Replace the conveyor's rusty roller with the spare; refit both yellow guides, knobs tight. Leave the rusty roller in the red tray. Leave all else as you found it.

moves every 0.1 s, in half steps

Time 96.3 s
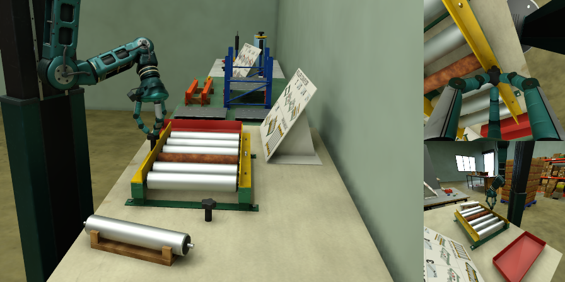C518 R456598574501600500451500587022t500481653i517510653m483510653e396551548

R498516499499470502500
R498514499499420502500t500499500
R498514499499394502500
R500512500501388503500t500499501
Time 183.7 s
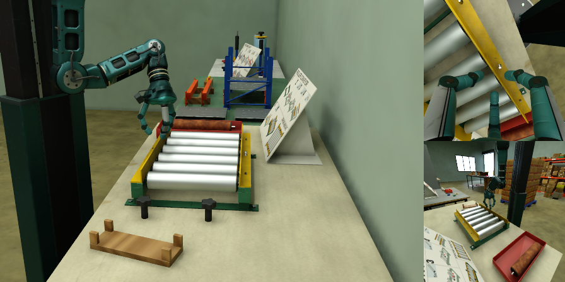C518 R461600573495600502458496591045t500469653i527515652m473515652e401555554

R500510500
R500506500
hold
hold
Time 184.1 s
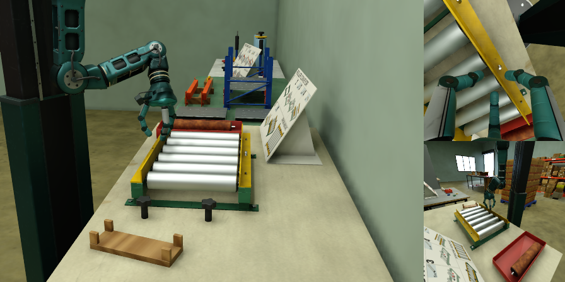C518 R461601573494600502458496591046t500469653i527516652m473516652e401555554

R503496484500502500500
R510494465500504500500
R515490442498506499500
R518488422498508499500
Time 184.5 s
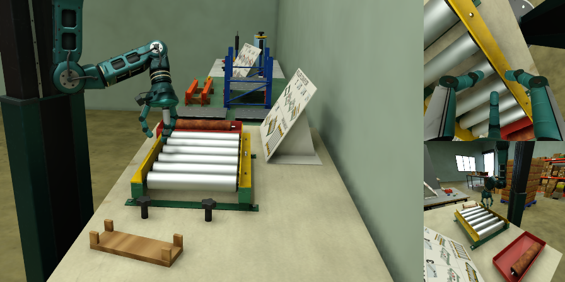C518 R463600564494600501461496592046t500469653i527516652m473516652e400555555

R519490407498512499500
R516494402498512499500
R515500400498512499500
R513504399498512499500
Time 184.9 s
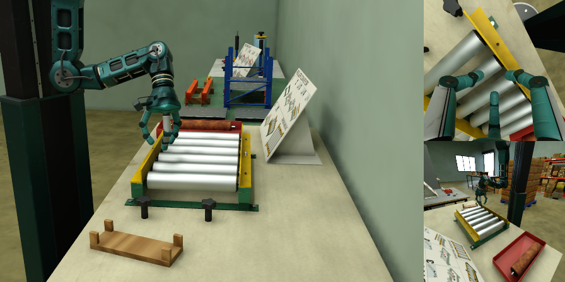C518 R466599543494600502470496595046t500469653i527516652m473516652e399555559

R514504397496510499500
R514506397497510497500
R513508399499510497500
R509514399498510499500
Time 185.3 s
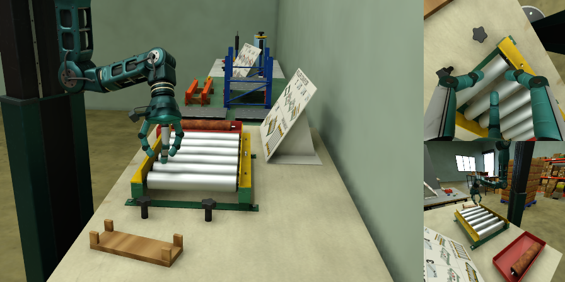C518 R469600522496600503477496597046t500469653i527516652m473516652e406555561

R497526404496512499500
R483542414495512496500
R466556438496514494500
R457560460495514496500
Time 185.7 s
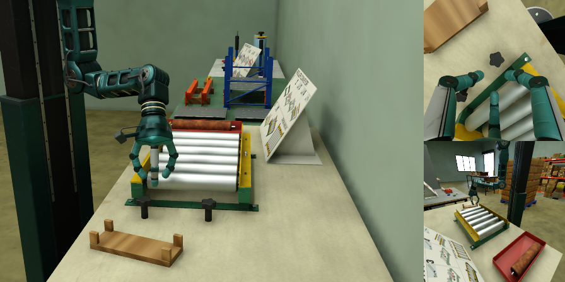C518 R464610505498600502486498599046t500469653i527516652m473516652e409555560

R460550480497510497500
R473534491497506497500
R487518496
R494508498
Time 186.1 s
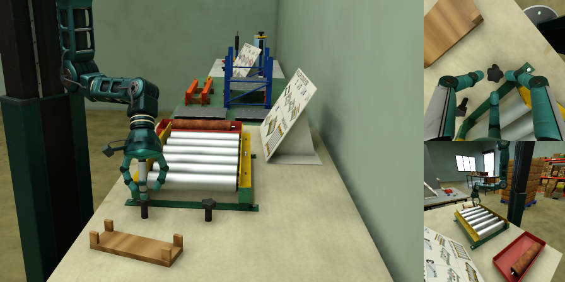C518 R459616503500600500490500600046t500469653i527516652m473516652e406555562

hold
R498502499
hold
hold
hold
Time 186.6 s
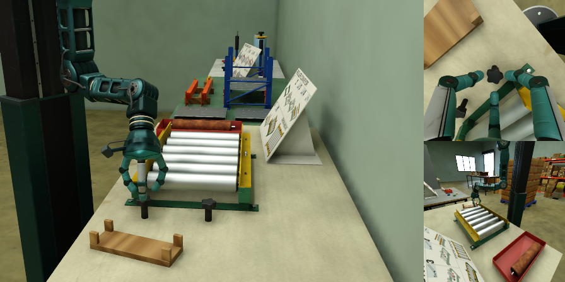C518 R459617503500600500490500600046t500469653i527516652m473516652e406555562

R500512500
R500526500
R498532499
R500528500
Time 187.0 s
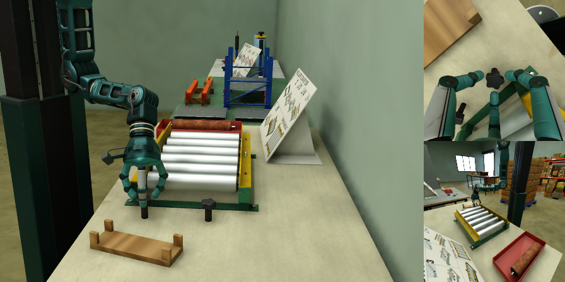C518 R458622503499600500490500600046t500469653i527516652m473516652e406555562

R500518500
hold
hold
hold
Rt500505500i496498500m504498500
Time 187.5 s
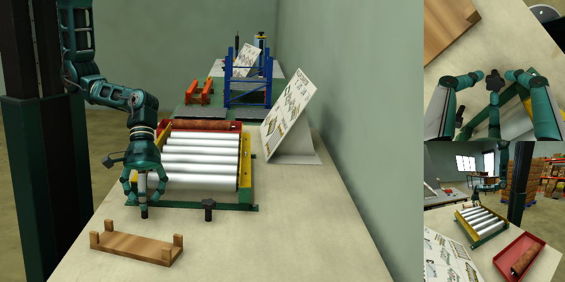C518 R459623503500600500490500600046t500469653i527516652m473516652e406555562

hold
Rt500505500i496498500m504498500
Rt500505500i496498500m504498500
Rt500505500i496498500m504498500
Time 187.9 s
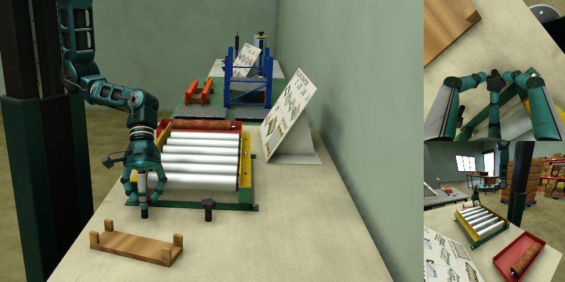C518 R459623503500600500490500600035t500475653i522513652m477513653e406555562

Rt500503500i496498500m504498500
Rt500504498i495497498m505497498
Rt500510495i488493494m512493494
Rt500515493i482489490m518489490
Rt500515493i481489490m519489490
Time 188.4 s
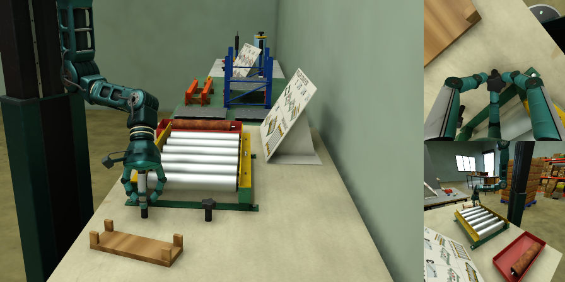C518 R459623503500600500490500600031t500477652i521512652m479512652e406555562

R500496500
R500488500
R500476500
R500464500
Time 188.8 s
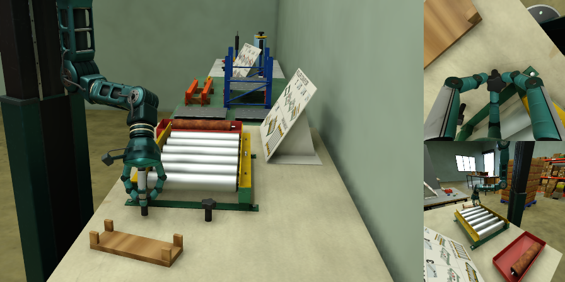C518 R459621503500600500490500600030t500478652i521512652m479512652e406555562

R500460500
R500464500
R500476500
R500490500
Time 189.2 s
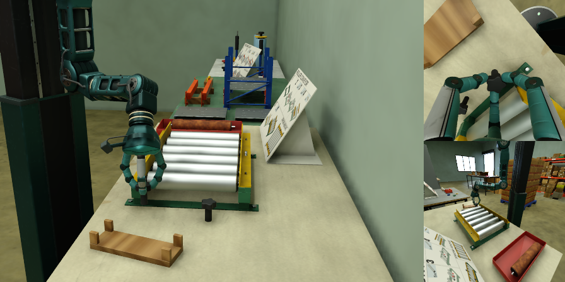C518 R458613503500600500490500600030t500478652i521512652m479512652e406555563

hold
hold
R504486506500492500500
R513468513500480500500
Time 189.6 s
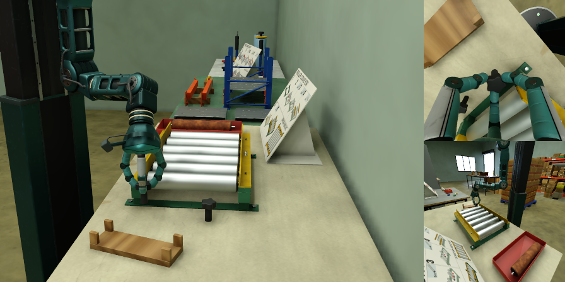C518 R459612503500600500488500599030t500478652i521512652m479512652e405555563

R521448526499466502500
R524434540499454504500
R526432561501446504500
R524440580503444505500
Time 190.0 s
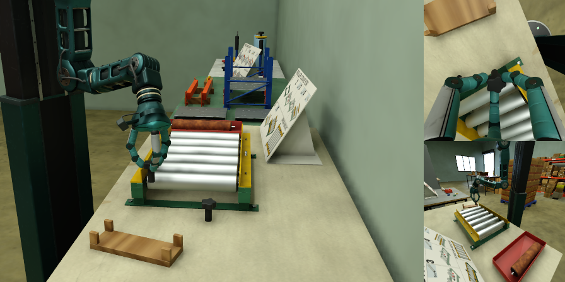C518 R464600512498600499458500591030t500478652i521512652m479512652e403555564

R517454594503446505500
R510466603501450504500
R501478608501452504500
R497484609501454504500
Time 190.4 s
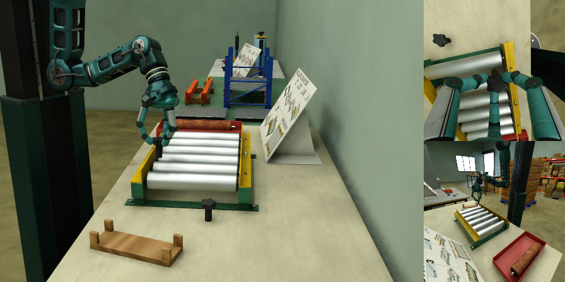C518 R466591533495600496427499569030t500478652i521512652m479512652e395554563

R491488609501452503500
R486490609501450503500
R481494606504444501500
R474500601506438500500
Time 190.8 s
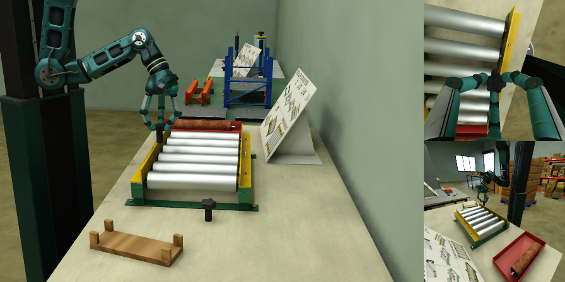C518 R463589556495600493407498536030t500478652i521512652m479512652e388553556

R468508588510436497500
R465516571510436495500
R470524551510448497500
R478530533509464499500
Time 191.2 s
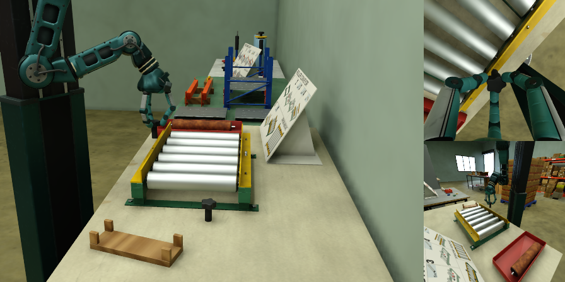C518 R457592571499600497400499493030t500478652i521512652m479512652e380549547

R489534515507482498500
R496532505
R499522502
R502510501
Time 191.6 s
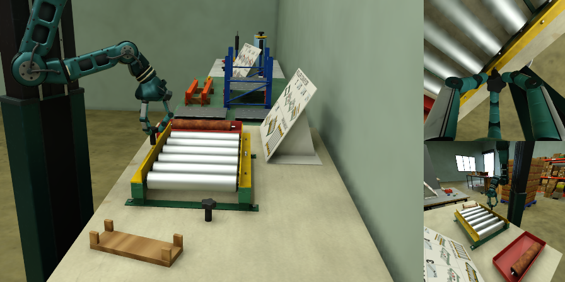C518 R456598574500600500401500485030t500478652i521512652m479512652e377548546

R500504500
hold
hold
hold
R504504499498502506500
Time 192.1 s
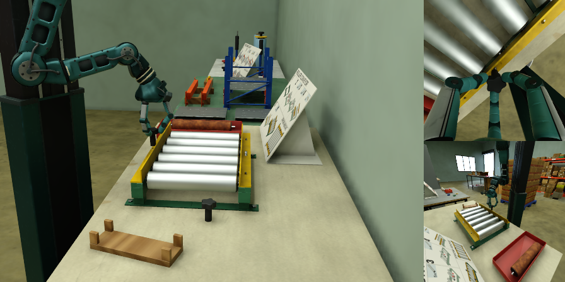C518 R456598574500600500401500485030t500478652i521512652m479512652e377548546

R506510500497504509500
R506512500497504508500
R503514499t500513495i481489490m519491491
R500514500m519491491
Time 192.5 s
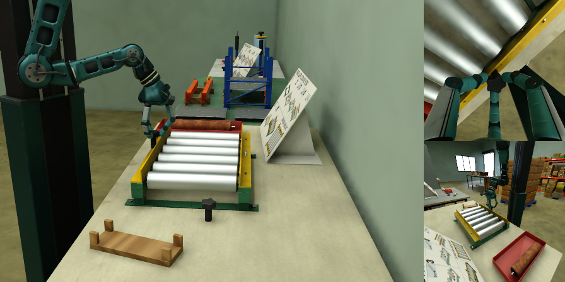C518 R457601574495600498401495487030t500478652i521512652m479512652e381549548

R498514499500508500500m519491491
R499510497500540500500m519491491
R501504498500574500500m519491490
R499502497500594500500m519491491
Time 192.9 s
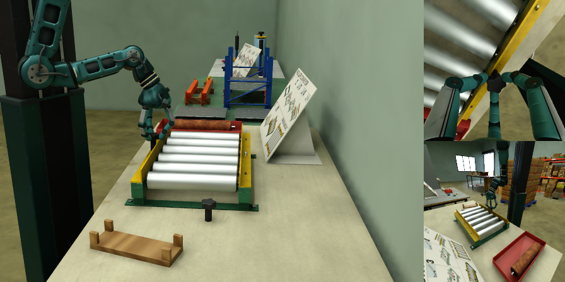C518 R456603573495600500401495514030t500478652i521512652m479512652e383550546

R499502497500604500500m519491491
R499502497500608500500m519491491
R499502497497604501500m519491491
R498502499497572501500m519491491
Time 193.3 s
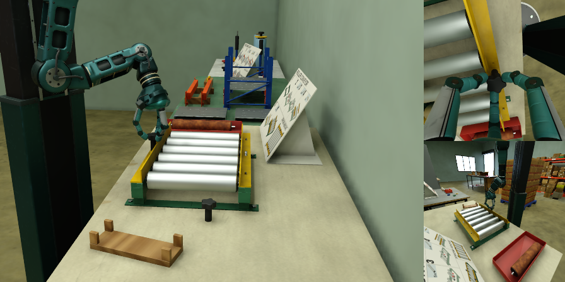C518 R456603573497600503438495578030t500478652i521512652m479512652e393553548

R500502500m519491491
Rm519491491
Rm519491491
R500502500500502500500m519491491
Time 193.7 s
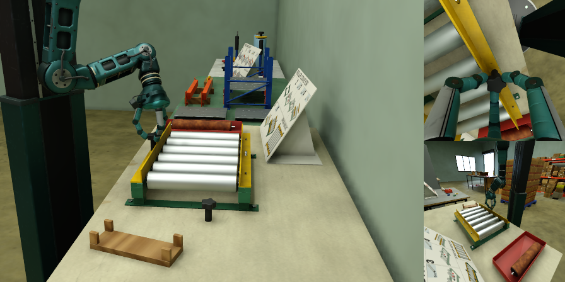C518 R456603573497600503449496586030t500478652i521512652m479512652e395553549

Rm519491491
Rm519491491
Rt500511495i483491491m516492492
Rt500505498i493496497m507497497
Rt500499500i500500501m499500500
Rt500499500i501500500
Rt500498500i501501500m499501500
Rt500498500i501501499m498501500
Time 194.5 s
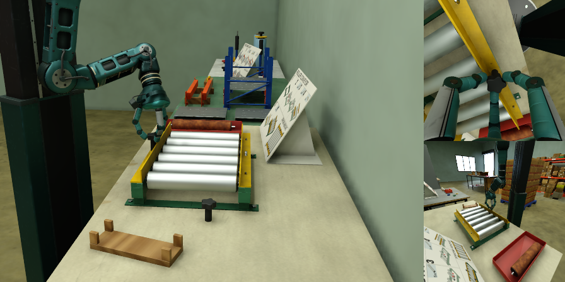C518 R456603573497600503449496586035t500476652i523513652m478513652e395553549

Rt500495500i503502500m496502500
Rt500495500i505503500m496502500
Rt500496500i503502500
hold
